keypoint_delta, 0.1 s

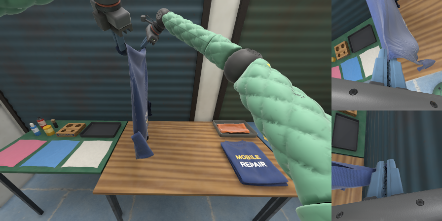R -152 7 887, -68 62 38, -15 -63 76, 4. L -160 4 478, -10 78 62, 73 48 -49, 2. Base. Head 0 29. Camera 1533, 0 49 87, 100 0 0

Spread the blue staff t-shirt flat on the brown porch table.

R491502500499495504500501497 L491501500496497502503501498 B500500500
